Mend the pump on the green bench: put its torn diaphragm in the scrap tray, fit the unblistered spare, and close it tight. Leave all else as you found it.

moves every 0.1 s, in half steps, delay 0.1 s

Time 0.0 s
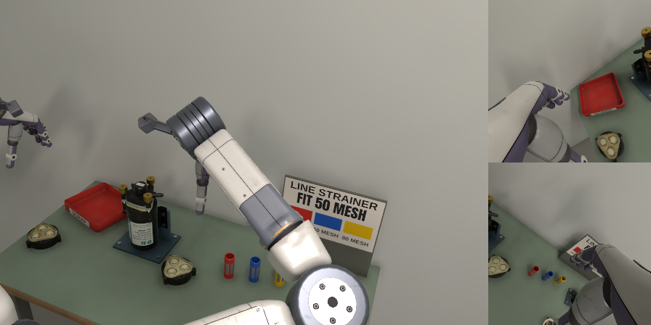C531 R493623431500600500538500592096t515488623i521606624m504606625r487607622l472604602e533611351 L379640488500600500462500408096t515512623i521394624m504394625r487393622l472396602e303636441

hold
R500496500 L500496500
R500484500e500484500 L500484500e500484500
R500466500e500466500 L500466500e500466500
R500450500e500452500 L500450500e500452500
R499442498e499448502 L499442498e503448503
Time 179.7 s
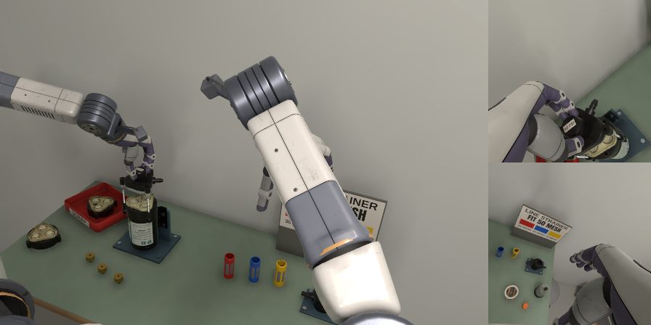C531 R523597397500600500567500574096t515488623i521606624m504606625r487607622l472604602e534585309 L444653491500600500453500412026t515475624i524434625m506433625r490458557l478458551e349589472

L502510499t503479494i498511497m499510496r500499499
L502510499
L500510500
L500510500
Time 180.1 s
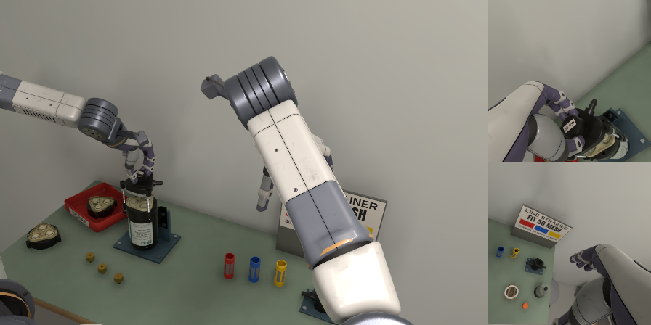C531 R523597397500600500567500574096t515488623i521606624m504606625r487607622l472604602e534585309 L444655491500600501454500411026t516475624i524434625m506433625r490457556l478458551e350590472

L500510500
L499508498
hold
hold
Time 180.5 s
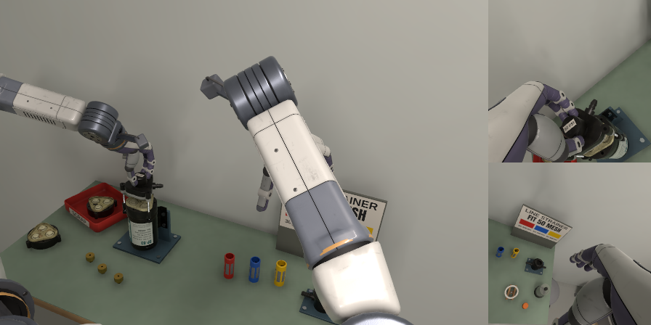C531 R523597397500600500567500574096t515488623i521606624m504606625r487607622l472604602e534585309 L444656491500600501454500411026t516475624i524434625m506433625r490457556l478458551e350591473

hold
hold
hold
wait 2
L499510498
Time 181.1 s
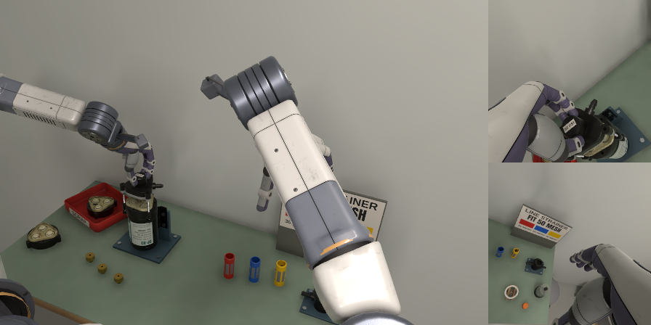C531 R523597397500600500567500574096t515488623i521606624m504606625r487607622l472604602e534585309 L444656491500600501454501411026t516475624i524434625m506433625r490457556l478458551e350591473

L499520498
L499530498
L500530500
L500526500
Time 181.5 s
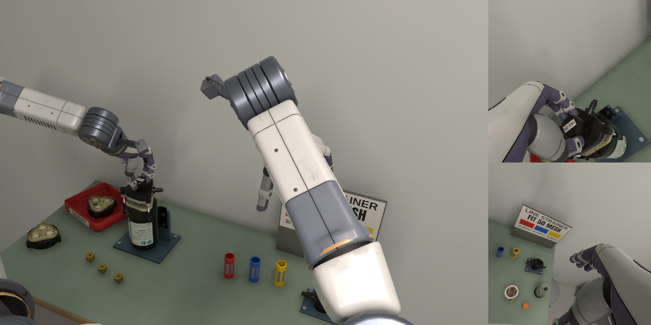C531 R523597397500600500567500574096t515488623i521606624m504606625r487607622l472604602e534585309 L444661491500600501454501411026t516475624i524434625m506433625r490457556l478458551e351592473

L500518500
hold
L499502498
L499500498
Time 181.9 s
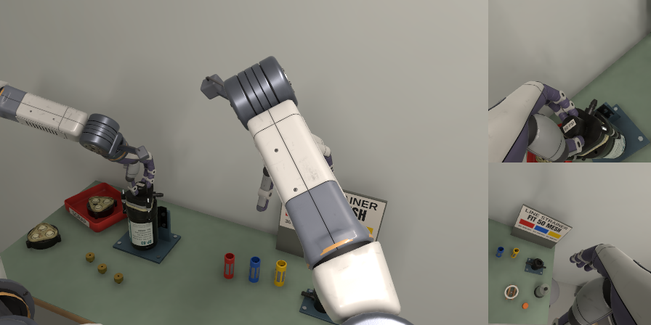C531 R523597397500600500567500574096t515488623i521606624m504606625r487607622l472604602e534585309 L444664491500600501454501411026t516475624i524434625m506433625r490457556l478458551e351594473

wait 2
Lt501489498i499506499m500505499
L500502500t500501500i500501500m500501500
Lt500502500i500498500m500498500
Lt500504500i500496500m500496500
Lt500508500i500490500m500491500r500501502l500501501
L500500500t500507500m500491500r500503503l500500503
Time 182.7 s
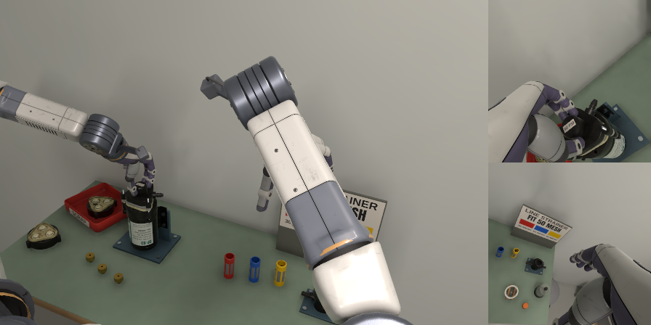C531 R523597397500600500567500574096t515488623i521606624m504606625r487607622l472604602e534585309 L444664491500600501454501411032t515477624i524431626m506431625r490457556l478458551e351594473

Lt500504500m500495500r500501505l500501504
Lr500501503
Lr500500502l501502504
Li499500500r500500502
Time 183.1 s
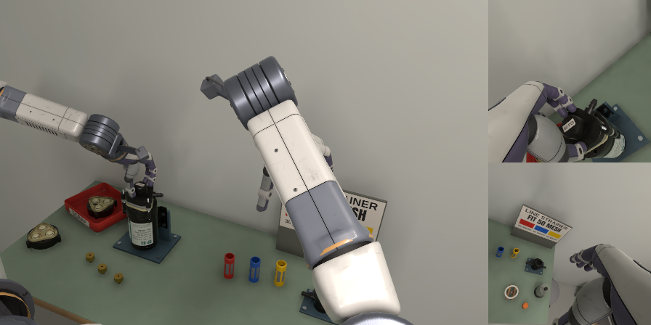C531 R523597397500600500567500574096t515488623i521606624m504606625r487607622l472604602e534585309 L444664491500600501454500411046t515484624i524422626m506423625r490459561l478459555e351594473

L500492500r500500502l501501503
L500476500r500500502e499484498
L500462500r500500502l500500502
L500458500r500500502l500500501
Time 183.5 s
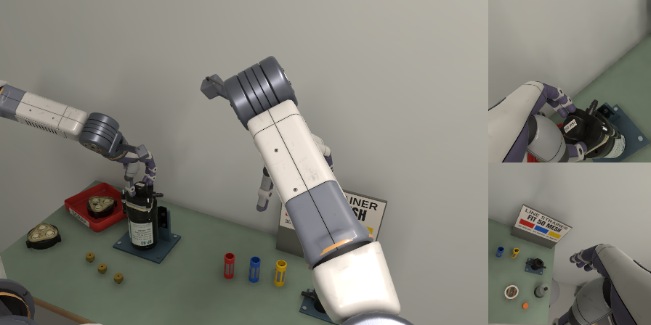C531 R523597397500600500567500574096t515488623i521606624m504606625r487607622l472604602e534585309 L444662491500600501454500411046t515484624i523422626m506423625r490459563l479461559e351593473

L500468500r500500502
L500482500
Lr500501501
hold
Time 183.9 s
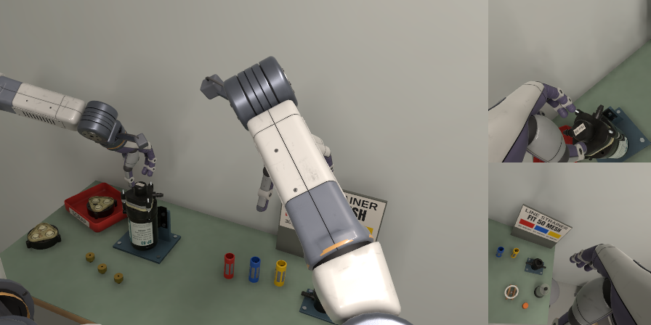C531 R523597397500600500567500574096t515488623i521606624m504606625r487607622l472604602e534584309 L444656491500600501454501411046t515484624i523422626m506423625r490459565l479461560e350590473

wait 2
Lt500503501i500496501m500504498
Lt499511501i497487501m499520487
Lt500521500i495478500m499528472
Lt500523498i494478497m501526459
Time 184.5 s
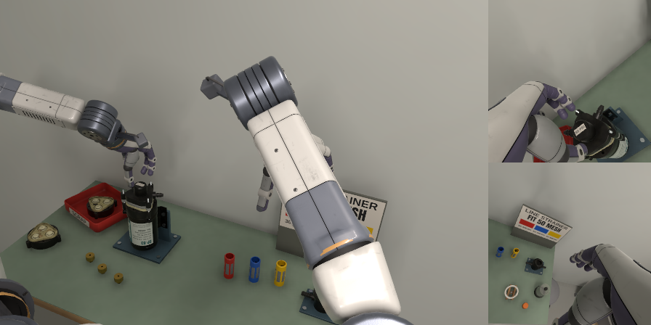C531 R523597397500600500567500574096t515488623i521606624m504606625r487607622l472604602e534584309 L444656491500600501454501411049t515488625i523417627m505431621r490460566l479461560e350590473

Lt500517498i494487497m501513466
Li498495498m501502483
Li498497499m501500492
hold
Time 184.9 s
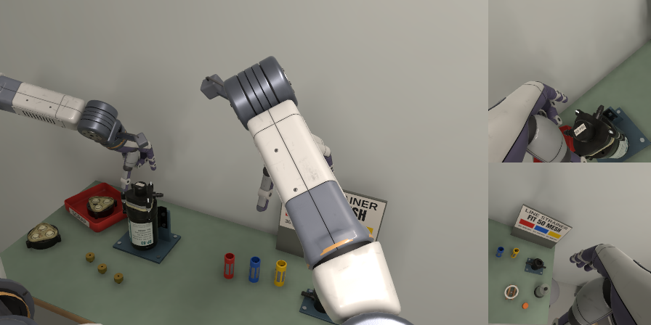C531 R523597397500600500567500574096t515488623i521606624m504606625r487607622l472604602e534584309 L444656491500600501454501411070t515511623i516396624m506456578r490460566l479461560e350590473

hold
hold
hold
L496486495t500494502i500503501
L489474488501504502500t500482502i500511502
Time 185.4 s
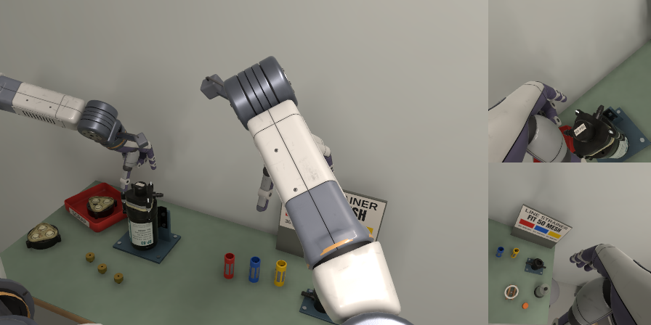C531 R523597397500600500567500574096t515488623i521606624m504606625r487607622l472604602e534584309 L444656491500600501454501411072t515512623i515395624m507456574r490460566l479461560e350590473

L471466467500510500500t500484501i500511501
L454470442500518500500t500489500i500513500
L437480422500524500500t500491500i500511500e421500476
L429500415498528501500t500487500i500512500
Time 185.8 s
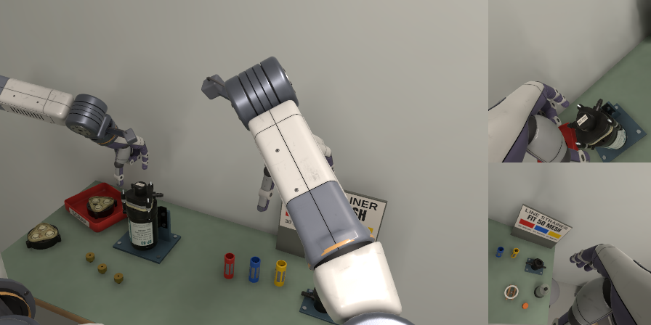C531 R523597397500600500567500574096t515488623i521606624m504606625r487607622l472604602e534584309 L439650485500600501448501414048t515495625i515408625m507456574r490460566l479461560e343589471

L437538422497530500500t500488500i500512500
L450578437497530500500t500491500i500512500
L464608457498530501500t500492500i500512500
L476620470498530501500t500500499i500503500
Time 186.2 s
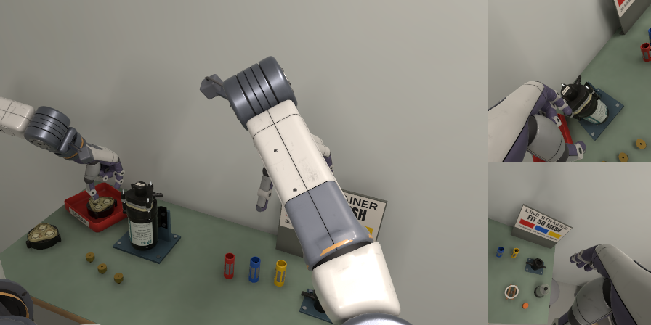C531 R523596397500600500567500574096t515488623i521606624m504606625r487607622l472604602e534584309 L427656470500600501433501426027t515482625i515424625m507456574r490460566l479461560e329594465

L483624480500530500500t501491498i501509498m500500498r500499498l500500499e493532497
L488622484499530498500t500499499i500503499m499500500r499500500l501500500e507526503
L489612488499528498500t501491498i501510498m500500499r500500499l500500499
L491598491499524498500t500500501i500498501m500500501r500500501l500500501
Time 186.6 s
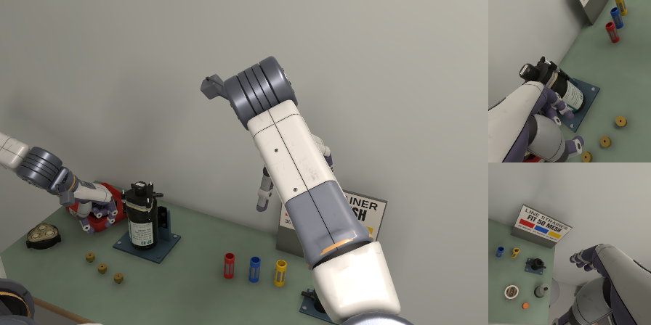C531 R523597397500600500567500574096t515488623i521606624m504606625r487607622l472604602e534585309 L423680465500600500419500441015t515475623i516433624m506456573r490460565l479461559e326601464

L493576493500516500500t500497500i500502500l500500499
L496552495500512500500t499504501i499496501l500500501
L499526496t499502501
Lt500502501
